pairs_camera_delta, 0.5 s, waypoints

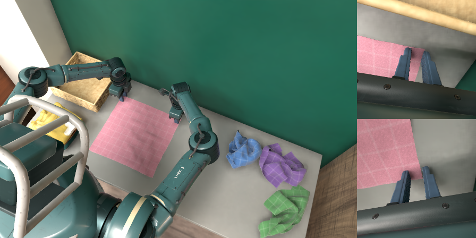R -1 -4 1279, -4 49 87, 37 -81 46, 23. L -250 -101 1319, -4 48 88, 38 -80 46, 20. Base. Camera 1911, 5 -48 -88

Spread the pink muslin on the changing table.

R: position x=-4 y=+6 z=-2 rotation rx=+0.0 ry=+0.0 rz=+0.0 grip=-17 | L: position x=-3 y=+6 z=-1 rotation rx=+0.0 ry=+0.0 rz=+0.0 grip=-15
